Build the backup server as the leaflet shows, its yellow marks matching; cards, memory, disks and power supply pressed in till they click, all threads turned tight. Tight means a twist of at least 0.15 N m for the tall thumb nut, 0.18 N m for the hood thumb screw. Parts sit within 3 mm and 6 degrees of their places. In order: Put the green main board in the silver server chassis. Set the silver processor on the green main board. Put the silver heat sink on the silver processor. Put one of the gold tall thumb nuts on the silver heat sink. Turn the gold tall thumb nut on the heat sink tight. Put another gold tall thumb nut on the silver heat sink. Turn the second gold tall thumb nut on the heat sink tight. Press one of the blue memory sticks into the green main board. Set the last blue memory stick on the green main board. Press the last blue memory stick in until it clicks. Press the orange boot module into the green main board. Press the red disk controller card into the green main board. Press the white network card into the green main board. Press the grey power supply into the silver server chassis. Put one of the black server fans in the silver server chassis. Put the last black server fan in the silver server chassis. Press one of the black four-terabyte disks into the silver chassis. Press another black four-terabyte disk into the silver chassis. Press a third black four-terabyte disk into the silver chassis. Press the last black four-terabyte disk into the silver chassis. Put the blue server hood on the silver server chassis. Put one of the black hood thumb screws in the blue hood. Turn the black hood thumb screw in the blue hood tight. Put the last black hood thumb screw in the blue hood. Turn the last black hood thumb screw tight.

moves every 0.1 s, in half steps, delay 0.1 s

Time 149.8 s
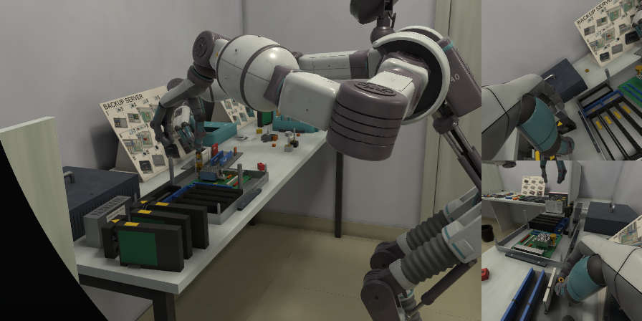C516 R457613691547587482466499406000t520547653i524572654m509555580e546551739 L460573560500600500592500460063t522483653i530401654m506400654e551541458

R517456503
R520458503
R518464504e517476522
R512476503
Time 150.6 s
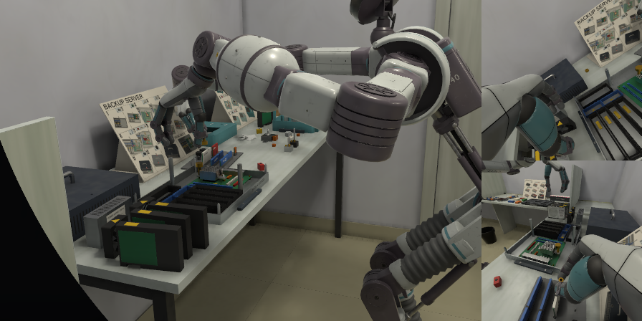C516 R461603691547587482466499406000t521547653i524572654m509556579e550544745 L460573560500600500592500460063t522483653i530401654m506400654e551542458

R503482502503504502500
R507462507508508503500
R515454517515514507500
R522464521519520512500e554446553
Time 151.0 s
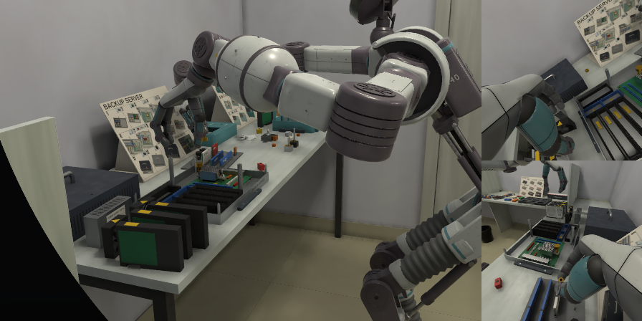C516 R462598692545588484462503407000t521547653i524572654m509556579e552541747 L460574560500600500592500460063t522483653i530401654m506400654e551542458

R527476524522526514500e569440560
R530482524522528514500
R530488524522528514500
R527494524524528515500
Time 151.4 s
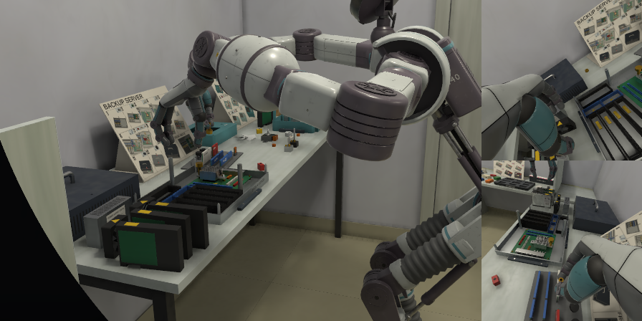C516 R468594697535593492446513417000t521547653i524572654m509556579e565530758 L460573560500600500592500460063t522483653i530401654m506400654e551542458

R527496524525528513500
R528498523525528513500
R528500523524526515500e553444521
R528502523524526515500e550446517
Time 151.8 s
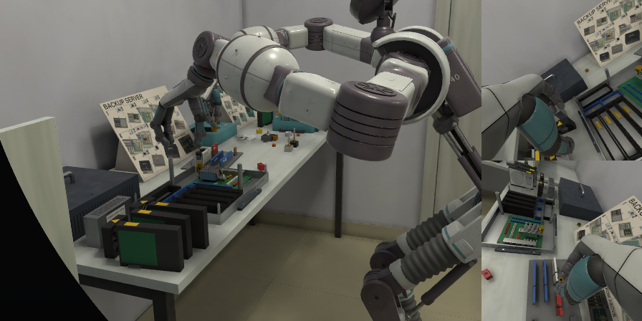C516 R473594703525597503429521433000t521547653i524572654m509556579e577520765 L460574560500600500592500460063t522483653i530401654m506400654e551542458

R528504523525528513500e541446509
R528504523525528513500
R528504523525526513500
R528506523525526513500t505513496i502488496e527474505
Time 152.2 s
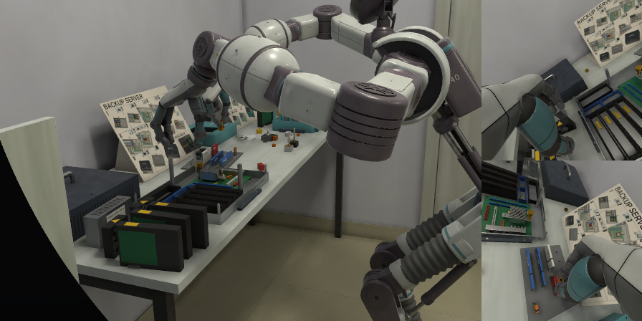C516 R479595709518597516415523453000t521547653i524572654m509556579e586509768 L460573560500600500592500460063t522483653i530401654m506400654e551542458

R526508523526526514500e522494509
R526508523526528514500e516498508
R526506523525528513500e511512509
R527508521526528511500e505514508
